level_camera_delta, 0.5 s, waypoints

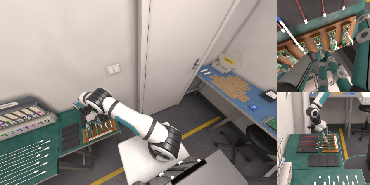R -355 863 340, 42 87 -26, 61 -49 -62, 0, tips 0 -6 148, 98 -32 140, 6 3 150, -5 3 150, -98 -32 141. Base. Camera 1731, 0 77 63, 100 0 0

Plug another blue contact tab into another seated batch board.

R498500501500500500500t500508495i500500500m492495496r507494496l499500500 B500500500
